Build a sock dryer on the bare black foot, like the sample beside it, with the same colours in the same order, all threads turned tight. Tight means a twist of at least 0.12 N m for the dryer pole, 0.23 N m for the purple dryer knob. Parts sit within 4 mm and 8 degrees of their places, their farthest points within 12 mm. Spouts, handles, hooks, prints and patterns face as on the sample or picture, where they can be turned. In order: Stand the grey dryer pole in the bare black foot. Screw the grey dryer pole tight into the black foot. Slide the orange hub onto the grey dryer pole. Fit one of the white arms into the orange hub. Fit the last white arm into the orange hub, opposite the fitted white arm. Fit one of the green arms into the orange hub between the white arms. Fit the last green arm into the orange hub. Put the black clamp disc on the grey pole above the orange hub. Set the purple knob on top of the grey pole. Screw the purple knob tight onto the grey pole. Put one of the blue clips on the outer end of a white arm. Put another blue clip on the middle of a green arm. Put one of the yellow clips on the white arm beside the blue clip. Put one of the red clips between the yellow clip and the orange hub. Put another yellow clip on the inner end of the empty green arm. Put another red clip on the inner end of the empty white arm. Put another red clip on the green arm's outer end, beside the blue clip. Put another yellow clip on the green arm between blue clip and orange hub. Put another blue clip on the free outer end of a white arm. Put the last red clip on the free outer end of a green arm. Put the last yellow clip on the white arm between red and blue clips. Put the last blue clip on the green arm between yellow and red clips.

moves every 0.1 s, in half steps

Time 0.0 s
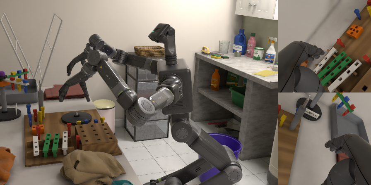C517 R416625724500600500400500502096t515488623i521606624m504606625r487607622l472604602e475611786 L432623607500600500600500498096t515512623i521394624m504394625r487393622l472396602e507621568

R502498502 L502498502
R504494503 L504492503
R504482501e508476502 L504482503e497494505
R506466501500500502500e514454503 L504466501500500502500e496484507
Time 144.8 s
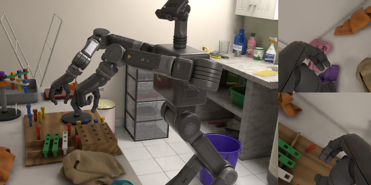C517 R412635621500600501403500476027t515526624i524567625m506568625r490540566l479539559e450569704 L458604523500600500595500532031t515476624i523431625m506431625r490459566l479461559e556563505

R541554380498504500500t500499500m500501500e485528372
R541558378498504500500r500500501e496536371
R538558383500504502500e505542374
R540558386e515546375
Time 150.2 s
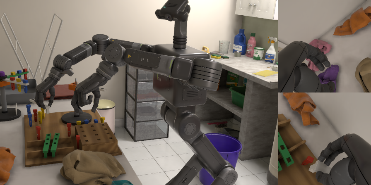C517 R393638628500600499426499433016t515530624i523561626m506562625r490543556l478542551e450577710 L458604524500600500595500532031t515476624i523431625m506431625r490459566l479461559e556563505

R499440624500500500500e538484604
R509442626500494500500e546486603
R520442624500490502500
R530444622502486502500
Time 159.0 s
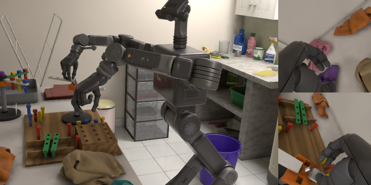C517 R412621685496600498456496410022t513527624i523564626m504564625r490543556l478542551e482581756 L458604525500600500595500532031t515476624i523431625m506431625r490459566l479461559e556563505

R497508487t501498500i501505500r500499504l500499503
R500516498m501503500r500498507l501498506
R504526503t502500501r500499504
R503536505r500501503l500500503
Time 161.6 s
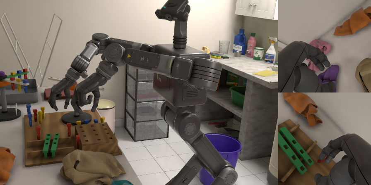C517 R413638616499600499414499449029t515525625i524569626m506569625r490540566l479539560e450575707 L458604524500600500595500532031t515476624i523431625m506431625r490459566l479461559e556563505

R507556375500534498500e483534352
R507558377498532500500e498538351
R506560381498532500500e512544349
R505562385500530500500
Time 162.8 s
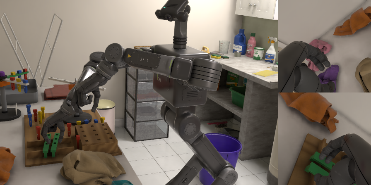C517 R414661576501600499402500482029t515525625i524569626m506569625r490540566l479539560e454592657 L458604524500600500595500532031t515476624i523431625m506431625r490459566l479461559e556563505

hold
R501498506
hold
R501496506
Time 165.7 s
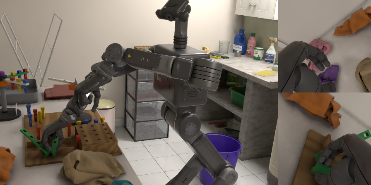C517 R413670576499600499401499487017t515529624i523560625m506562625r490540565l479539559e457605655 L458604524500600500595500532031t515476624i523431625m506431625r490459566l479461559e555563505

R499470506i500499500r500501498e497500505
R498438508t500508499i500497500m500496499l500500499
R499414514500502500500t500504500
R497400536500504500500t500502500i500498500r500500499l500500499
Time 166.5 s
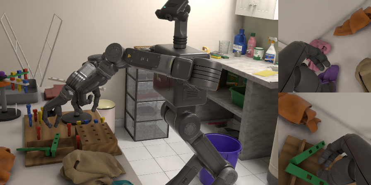C517 R411647586500600499400500491006t515537625i523558626m506558626r490540565l479539559e451596667 L458604525500600500595500532031t515476624i523431625m506431625r490459566l479461559e556563505

Rt500506500i500494500m500494500
R502498502i500494500m500495500
Rt501510497i499495498m500496498l500500499
R501498504t502519492i498491495m499492495r500500498l500500498
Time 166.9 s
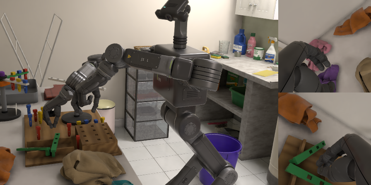C517 R411647586500600500400500491000t515542625i523551626m506552625r490540566l479539560e451596667 L458604524500600500595500532031t515476624i523431625m506431625r490459566l479461559e556563505

R501506506t501512495i499496498m500496497
R502520513500498500500t500495499i501507500m500508500r500501500l501500500
R500530518t500479501i501515501m500515501r500500502l500500501
R500534520500498500500t500477501i500518500m500516500
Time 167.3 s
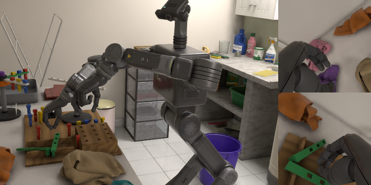C517 R411651588500600500400500490005t515539623i524559625m506559625r490540565l479539559e451598669 L458604524500600500595500532031t515476624i523431625m506431625r490459566l479461559e556563505

R500534520500498500500i499514500m500513501r500500501l500500501
R500534520
R500534518500498500500
R502534519500498500500
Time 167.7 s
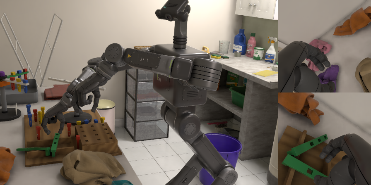C517 R411659591500600500401500489035t515522624i523572625m506572626r490540566l479539560e451602673 L458604524500600500595500532031t515476624i523431625m506431625r490459566l479461559e556563505

R501532516
R501534515500498502500
R500532510e502510502
R501530506
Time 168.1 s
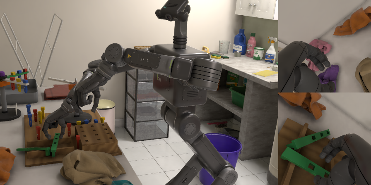C517 R411666594500600500401500487036t515521624i523572625m506572626r490540566l479539560e451605675 L458604524500600500595500532031t515476624i523431625m506431625r490459566l479461559e556563505

R501528504
R504528503
R502518502
hold
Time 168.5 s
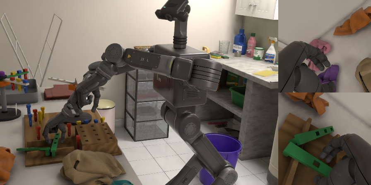C517 R411671594500600500401500487036t515521624i523572625m506572626r490540566l479539560e452608674 L458604524500600500595500532031t515476624i523431625m506431625r490459566l479461559e556563505

hold
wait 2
Rt500501500i500499500m500498500
Rt500505500i500495500m500494500
hold
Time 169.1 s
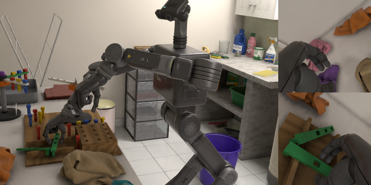C517 R411671594500600500401500488029t515524624i523569625m506568626r490540566l479539560e452608674 L458604524500600500595500532031t515476624i523431625m506431625r490459566l479461559e556563505

Rt500504500i500495500m500494500
Rt500504500i500495500m500494500
Ri500495500m500494500
Rt500504500i500495500m500494499
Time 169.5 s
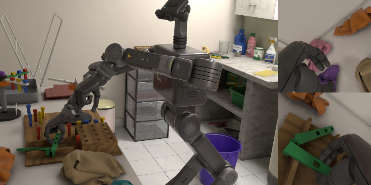C517 R411671594500600500401500487020t515527624i523563625m506562626r490540566l479539560e452608674 L458604524500600500595500532031t515476624i523431625m506431625r490459566l479461559e556563505

Rt500499500i500495500m500500499
Ri500495500
Rt500506499i500498499m500496499
Rt501513497i499497498m500493498r500500497l500500498
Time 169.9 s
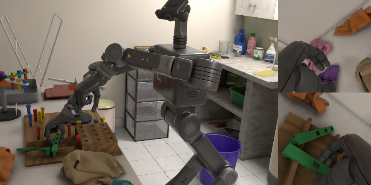C517 R411671594500600500401500488019t515527625i524561626m506561625r490540566l479539560e452608674 L458604524500600500595500532031t515476624i523431625m506431625r490459566l479461559e556563505

Rt501518495i499495497m500492497
Ri499494498r500500497l501500497
Rt501515496r500500497
Rm499492497r500500497l501501498
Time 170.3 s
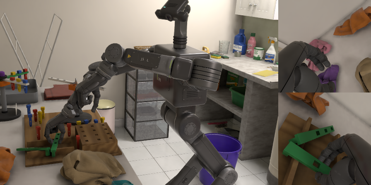C517 R411671594500600500401500488017t515529624i523561625m507561625r490540562l479539556e452608674 L458604524500600500595500532031t515476624i523431625m506431625r490459566l479461559e556563505

R509498504498498500500r500500497l500500498
R519498508
R526498511500496498500r500501497l500500498
R526496511500496498500
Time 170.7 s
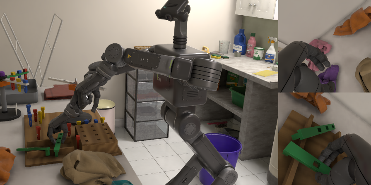C517 R414671595500600500401500485017t515528624i523561625m506561625r490540559l479540554e451608676 L458604524500600500595500532031t515476624i523431625m506431625r490459566l479461559e556563505

R521496508500496500500r500501498l500501498
hold
Rr499501498l500501498
hold
hold
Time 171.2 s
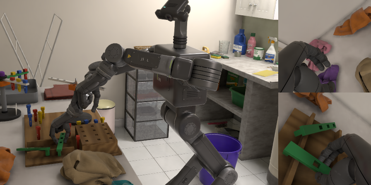C517 R416671596500600500401500484017t515528624i523561625m506561625r490542556l478541551e451609678 L458604524500600500595500532031t515476624i523431625m506431625r490459566l479461559e556563505

R511498504r500502499l500501499
R521498508
R518498510
hold
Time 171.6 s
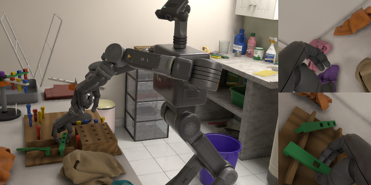C517 R419671597500600500401500484017t515528624i523561625m506561625r490543555l478542550e451609679 L458604524500600500595500532031t515476624i523431625m506431625r490459566l479461559e556563505

hold
hold
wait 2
R502498500
hold
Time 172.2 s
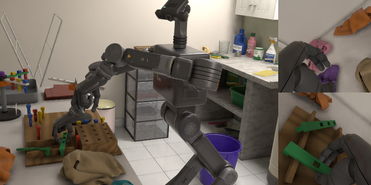C517 R419671597500600500401500484017t515528624i523561625m506561625r490543555l478542550e451609679 L458604524500600500595500532031t515476624i523431625m506431625r490459566l479461559e556563505

R502498500
hold
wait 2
Rt500507498i500497499m500496498
Rt499500500i500499500m500499500
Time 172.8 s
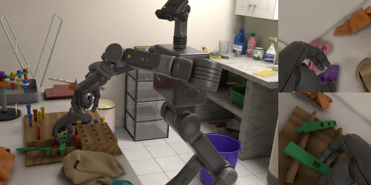C517 R419671596500600500401500484018t515528624i524561625m506561625r490543555l478542550e451609679 L458604524500600500595500532031t515476624i523431625m506431625r490459566l479461559e556563505

Rt500499500i500501500m500501500
Rt500499500i500502500m500502500
Rt500499500i500503500m500503500
Rt500498500i500503500m500503500
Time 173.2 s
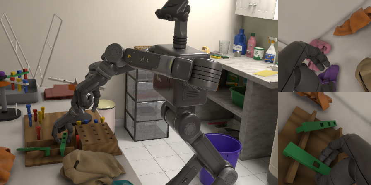C517 R419671596500600500401500484023t515526624i524564625m506563625r490543555l478542550e451609679 L458604524500600500595500532031t515476624i523431625m506431625r490459566l479461559e556563505

Rt500493500i500508500m500510500r500498504l501498503
Rt500495500i500508500r500499503l500499503
Rt500498500m500506500r500498506l501498505
Rl500499503
